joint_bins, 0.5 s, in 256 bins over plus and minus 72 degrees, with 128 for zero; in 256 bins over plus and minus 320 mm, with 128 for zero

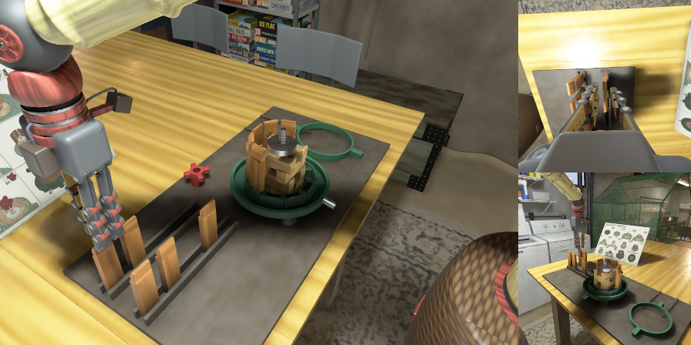R joints -36 28 19 66 0 67 -62, 600 411 158, 0 0 -100, 99 14 0, 25. Torso joints 276. Camera 196 548 558, 49 -60 -63, -76 -64 2

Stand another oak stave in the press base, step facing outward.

128 130 130 129 128 124 129 0 128
